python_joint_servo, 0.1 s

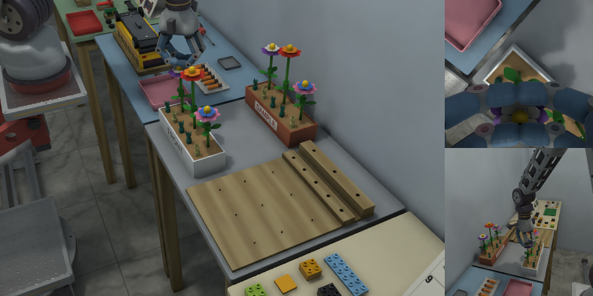R joints 34 14 128 -1 38 13, 614 -226 188, -1 -1 -100, 70 -71 0, 0, tips 18 -7 130, 18 5 130, -18 7 127, -18 -6 127. Torso joints 408. Base. Camera 286 -1161 734, 33 69 -64, 90 -43 0
arm.servo_j([0.589, 0.237, 2.242, -0.020, 0.661, 0.218])
arm.gripper.move(0.000)
arm.move_thumb(0.018, -0.007, 0.130)
arm.move_index(0.018, 0.005, 0.130)
arm.move_middle(-0.018, 0.007, 0.127)
arm.move_ring(-0.018, -0.006, 0.127)
torso.move(0.408)
base.move(0.000, 0.000, 0.000)

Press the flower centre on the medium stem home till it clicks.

arm.servo_j([0.597, 0.240, 2.242, -0.002, 0.663, 0.197])
arm.move_thumb(0.018, -0.005, 0.129)
arm.move_index(0.018, 0.002, 0.129)
arm.move_middle(-0.018, 0.003, 0.129)
arm.move_ring(-0.018, -0.002, 0.129)
